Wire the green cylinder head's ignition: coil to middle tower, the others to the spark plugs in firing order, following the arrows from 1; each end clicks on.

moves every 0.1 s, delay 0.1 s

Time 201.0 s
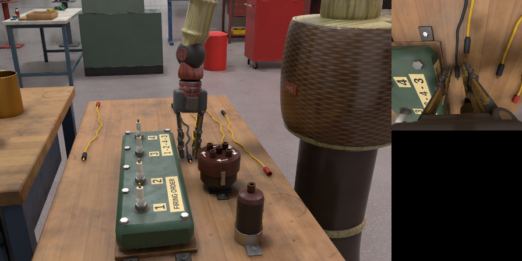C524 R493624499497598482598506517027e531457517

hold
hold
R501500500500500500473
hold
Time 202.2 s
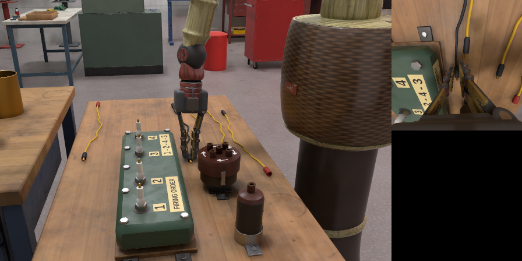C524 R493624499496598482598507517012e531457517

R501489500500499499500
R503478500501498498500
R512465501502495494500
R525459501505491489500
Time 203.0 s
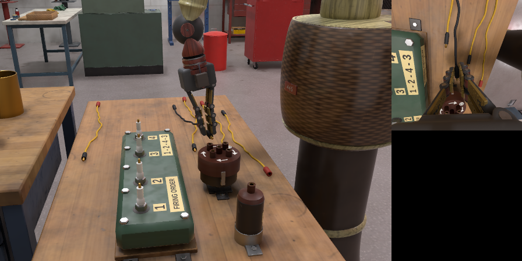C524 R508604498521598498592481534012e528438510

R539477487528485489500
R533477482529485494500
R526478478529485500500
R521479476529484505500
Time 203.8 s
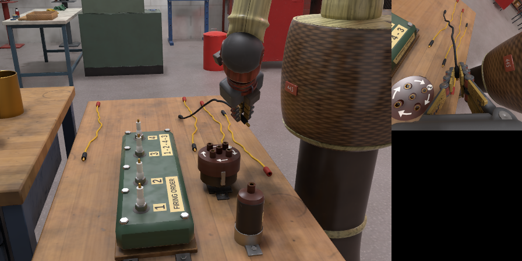C524 R529588480505569572579453540012e549441463

R499487475516482521500
R496488475513481523500
R493490477510480524500
R491492477508479525500
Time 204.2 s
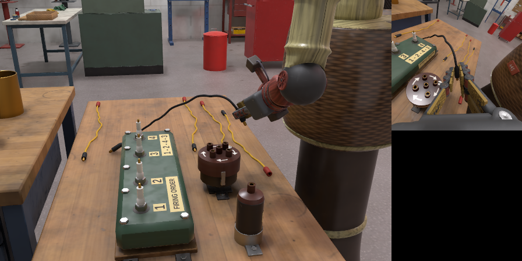C524 R528583469467548581579467552012e565450447

R488495478505478525500
R485498478502478525500
R484504483500479522500
R484509488498482518500
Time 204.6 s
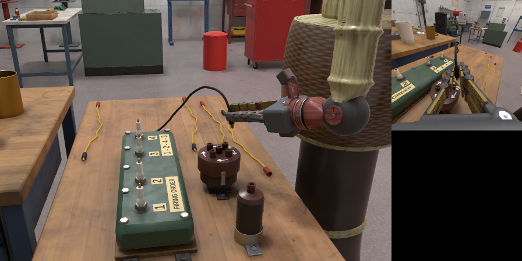C524 R523582459432525569569490572012e578461440

R486513495498488512500
R489514500499494506500
R493510503
hold
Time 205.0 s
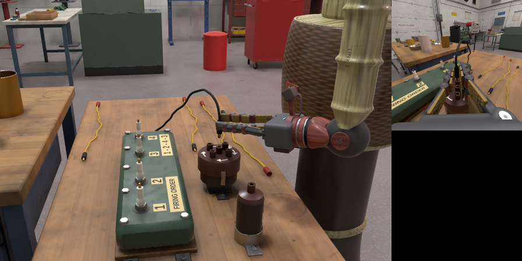C524 R517587457420515558558500581012e579473438

hold
hold
hold
hold
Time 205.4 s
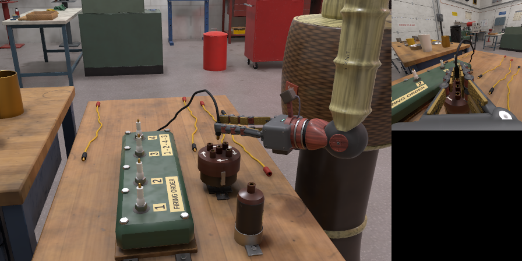C524 R517588457420516557558500581012e579474438

hold
R501498502
R501498502
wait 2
R502505501
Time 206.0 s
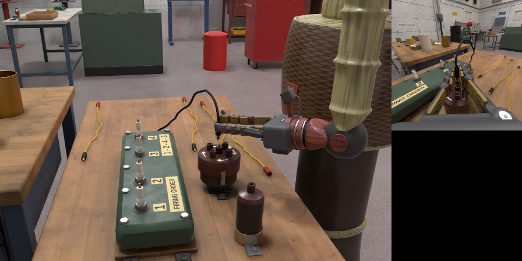C524 R517588457420516557558500581012e579474438

R504511500
R503512500
R501508500
R500506501
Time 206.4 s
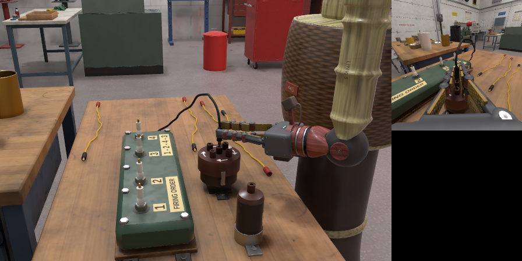C524 R518592457420515558558500581012e579478437

R501507501
R501512502
R500516502
R500514502
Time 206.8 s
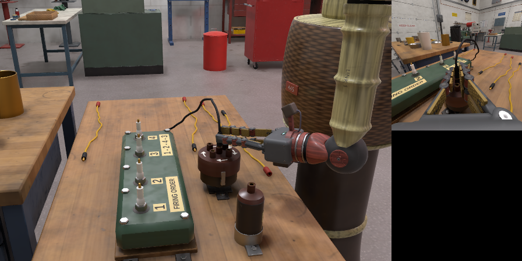C524 R518595457420514558558500581012e579482436

R500511502
hold
hold
R500509503
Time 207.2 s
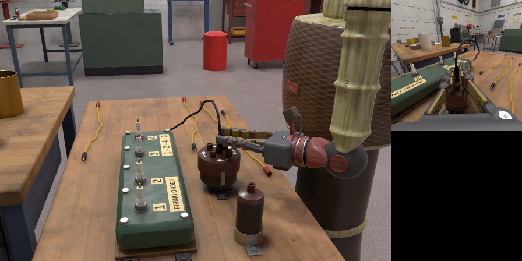C524 R518596457419512558558501581012e579485436

R500504503
R500498503
R500496502
hold
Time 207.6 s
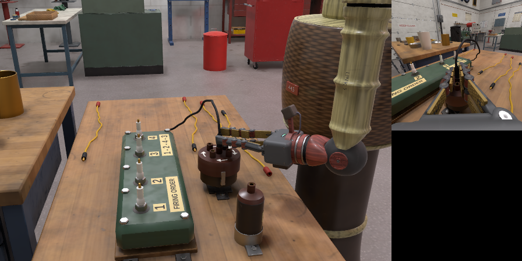C524 R518595457420515558558500581012e579483436

hold
R501497502500499500510
R501497502500500500508
hold
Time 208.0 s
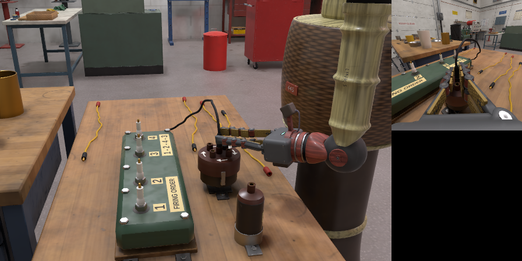C524 R518595457419516557558500582012e579481437

hold
hold
hold
hold
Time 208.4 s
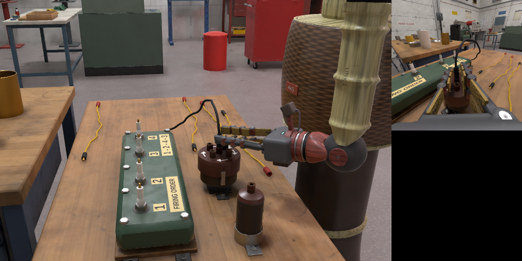C524 R518595457420516558558500581020e579481437

hold
R510493497
R520488494498501500500
R531479500493506499500
R536472513488513498511
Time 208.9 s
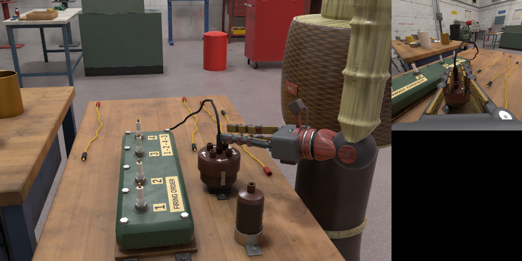C524 R523592455420517558559501581020e582479436

R530468531481521497500
R520470549477527497500
R505473560474531498500
R494478563472534500500
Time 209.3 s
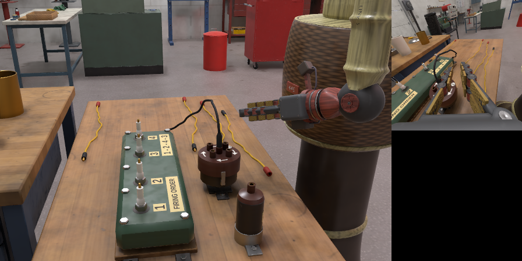C524 R534581469441538571580518558022e583456442

R482483558472536503500
R473487553474537505500
R466491547475537507500
R462495542476537508500
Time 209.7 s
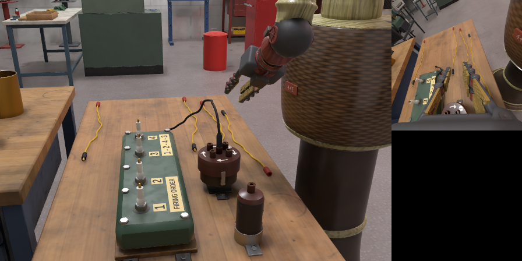C524 R524575492475565572594534503031e565432466

R459500538477537510500
R456503535479538512500
R455506532481538513500
R454509528481538513500
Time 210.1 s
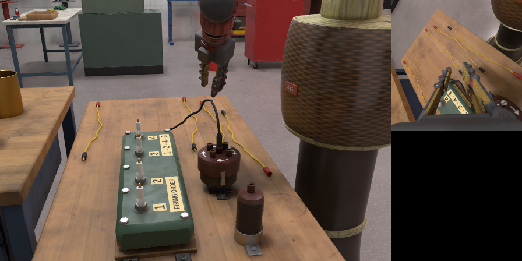C524 R504576508500586551569537438031e546423495

R454513525483538514500
R454517523484538515500
R453521521485538515500
R452524520486538516500
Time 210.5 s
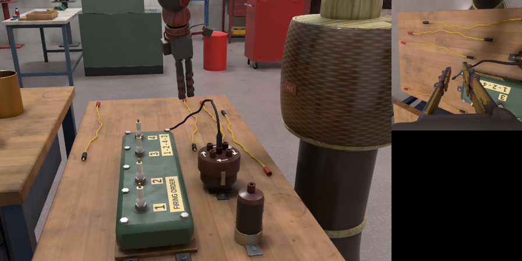C524 R484583517505596528518526405031e535427512

R450529518487539516500
R451535516488538516500
R457537513491533514500
R467535509493526511500
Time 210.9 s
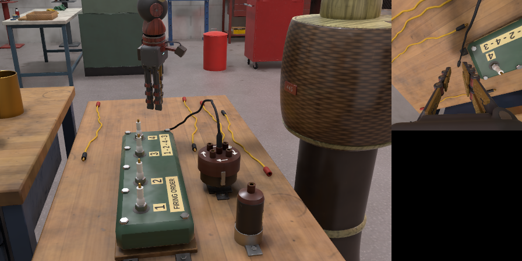C524 R466595524496599512468510406031e527436520

R480528504495518508500
R490521502497512506500
R498511500
R501504499500501502500
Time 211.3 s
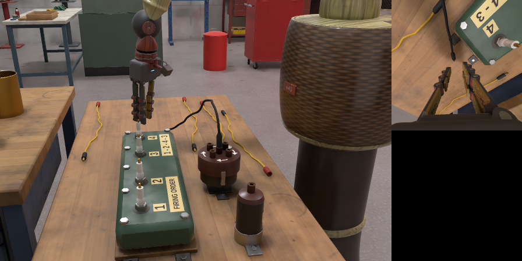C524 R457606526490599508446501416031e521447524

hold
hold
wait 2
R502498499
R502498498
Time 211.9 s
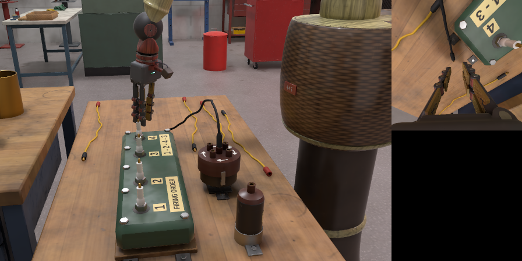C524 R457607526489599508446500416031e521449524

R502498498
hold
hold
R508505499500499500500
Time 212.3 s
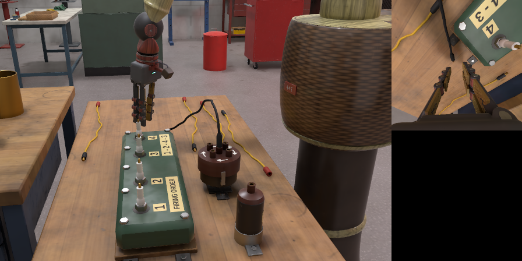C524 R458607526489599508446500416031e521449524

R515513499500497500500
R520522499499495500500
R517525499499494500500
R512526500
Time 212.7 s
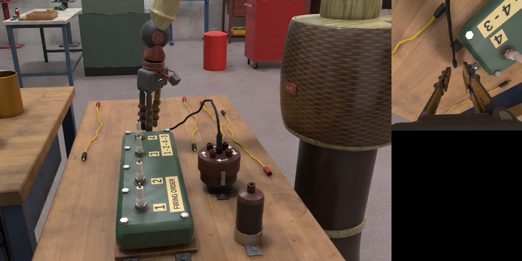C524 R463613525488599506450500413031e521451524

R506522500500498500500
R501513500
R501507500
R500502500
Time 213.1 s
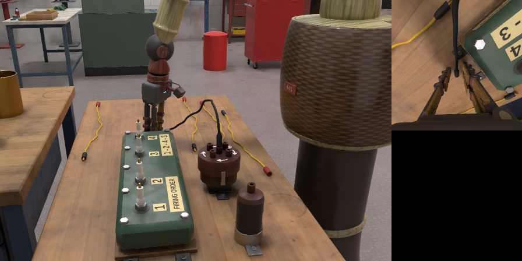C524 R465622525489599506453500412031e519458524

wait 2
R501498500
R501498500500500500469
R500498501
hold
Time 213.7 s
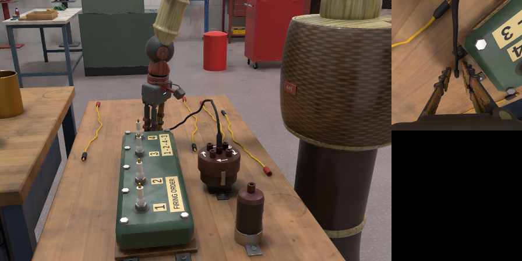C524 R465623525489599506453500412031e519459524

hold
hold
hold
hold
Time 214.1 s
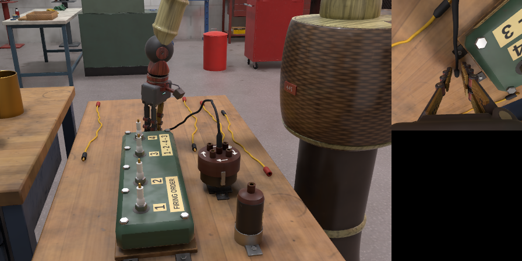C524 R465623526489599506453500412022e519459524

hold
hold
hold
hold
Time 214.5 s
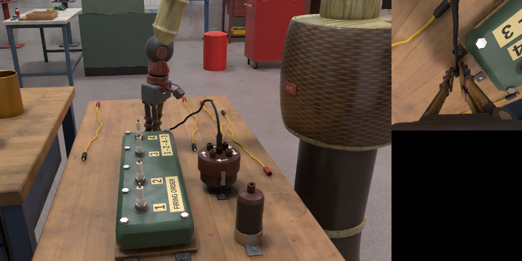C524 R465623526489599506453500412012e519459524

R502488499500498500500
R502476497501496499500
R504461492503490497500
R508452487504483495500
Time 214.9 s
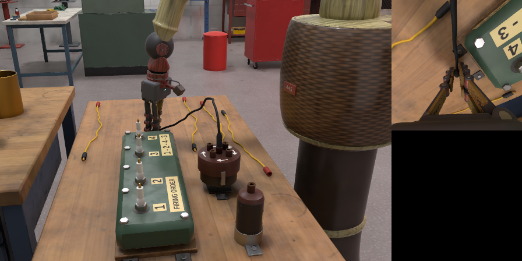C524 R465619525489599506455500411012e520455524

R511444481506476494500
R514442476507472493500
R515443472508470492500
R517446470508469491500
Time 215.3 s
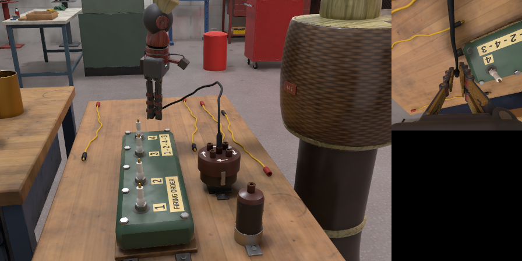C524 R468598518493599511484510402013e527438518

R516450469508468492500
R517454469509468492500
R518457469509468493500
R519459469510468493500
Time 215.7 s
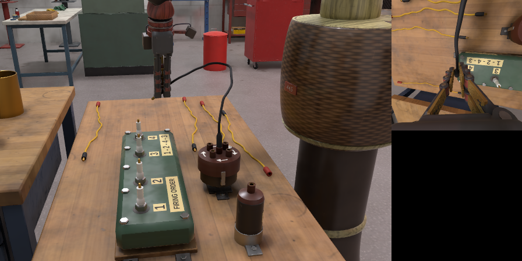C524 R475577506496598521530521407012e537424508

R519461468510468493500
R520464467510468494500
R520467466510468494500
R521470466510469495500
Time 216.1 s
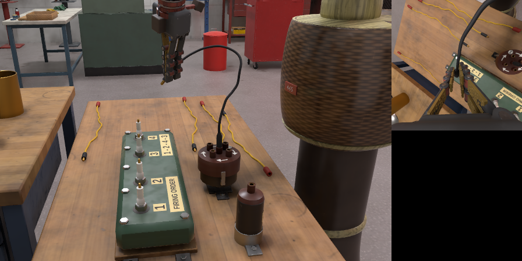C524 R483562492492594532569529433011e548414499

R521473465511469495500
R522475464511469496500
R523478463511469496500
R524481462510469497500
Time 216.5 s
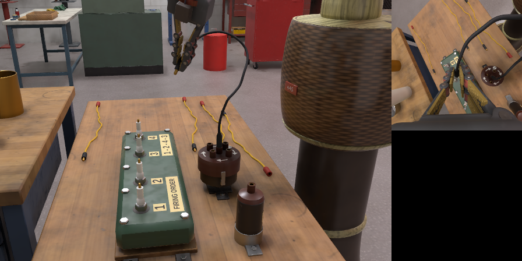C524 R493549475479589541593531481011e562407489

R525485461511469497500
R525488460511469498500
R526493458511469499500
R526497457511469499500
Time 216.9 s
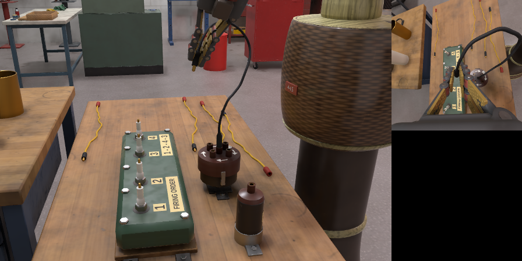C524 R503544458463583542592527528011e572406481

R527503457511469500500
R527509457511469500500e519510470
R528516458511468501500e518516469
R527521457510468502500e519521468
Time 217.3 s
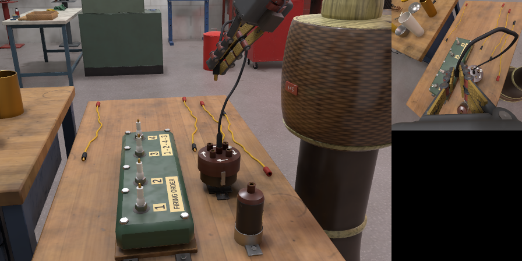C524 R513546441447577537574521564011e579409472

R527530458510469503500e518528466
R526535458510469503500
R523543460509470503500
R519547464508472503500
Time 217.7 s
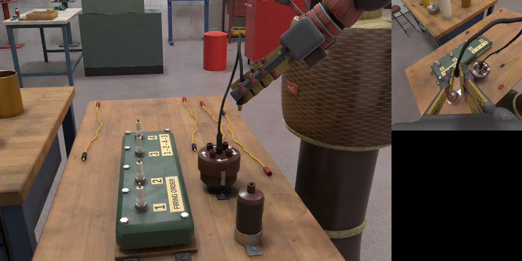C524 R524557423431569521538510592011e587418459

R512547473506477503500
R505543481504482503500
R499533491502489501500
R496522498501495500500
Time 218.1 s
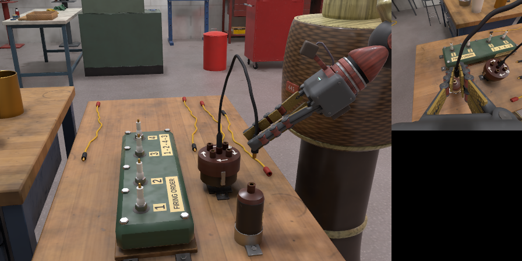C524 R530576410423564504506501600011e591435448

R496510501
hold
hold
hold
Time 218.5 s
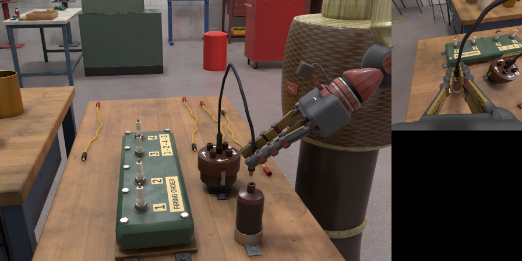C524 R528583409423564501501500600011e590441446

hold
R500498501
R499498502
R499497503
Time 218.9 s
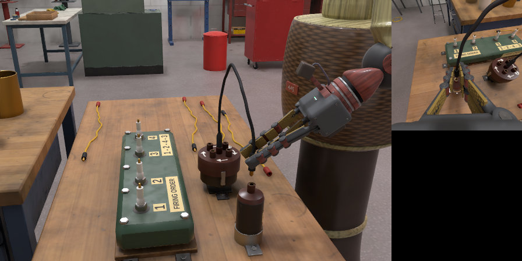C524 R529583409423564501501500600011e590441446

hold
hold
hold
hold
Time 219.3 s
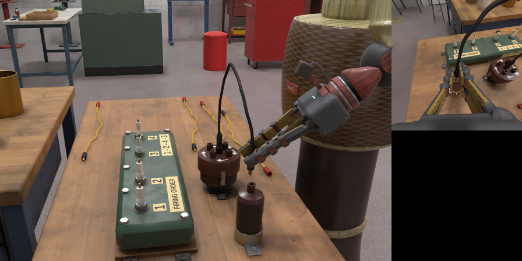C524 R528583409423564501501500600011e590440446

R502504500
R504509498
R504510499
R502507499
R501506502499500500500
